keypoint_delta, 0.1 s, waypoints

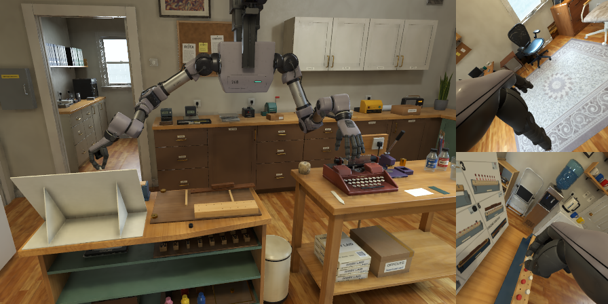R -575 427 1152, 0 100 0, -100 0 -9, 3, tips 15 38 124, 21 58 125, 5 54 125, -12 43 55, -28 40 50. L 490 353 1112, 0 100 0, -10 0 99, 96, tips 15 12 123, 26 -105 124, 5 -106 125, -16 -106 122, -40 -102 103. Base. Camera 1478, 0 30 95, 100 1 0

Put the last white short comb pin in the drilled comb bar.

R500501500495499500504499501t501508497i499493498m500496498r500500500l500500500 L500500501501500498501499498t500500500 B518482461
